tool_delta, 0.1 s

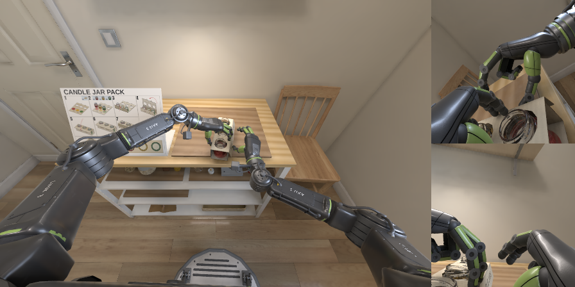R 99 445 466, -40 47 79, 35 -71 60, 66, tips 14 4 124, 24 85 125, 6 85 125, -10 40 66, -21 39 60. L 21 458 466, 32 95 7, -93 32 -17, 74, tips 13 -1 125, 24 -85 125, 6 -95 126, -10 -40 64, -21 -39 57. Base. Head 2 46. Camera 532, 0 72 70, 100 0 0

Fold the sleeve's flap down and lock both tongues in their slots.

R504501498500501500501t506500500i500500500m500500500l500501499 L502496498500500500482t502487500i500504500m500502499r500500498l500500499 B500500500
